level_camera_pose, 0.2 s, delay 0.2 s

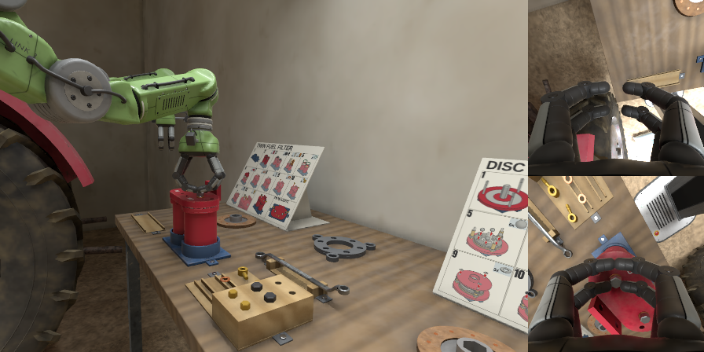R -154 149 738, 0 99 -14, -100 0 1, 0, tips 18 -8 130, 18 5 130, -18 13 131, -18 -14 131. L -367 77 1182, 0 100 0, 33 0 -94, 15, tips 19 15 131, 18 -16 131, -18 -15 131, -18 16 131. Base. Camera 1109, 0 14 99, 100 -2 0
R462537435500599486400500501000t500500500i500500500m500500500r500500500 L408519545500600500533500406015t500500500i500500500m500500500r500500500 B500500500

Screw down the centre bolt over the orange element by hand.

R458538437488599493446500584000t500502499i500497498m500496498r500504498 L408519546500600499533500406015m500501500
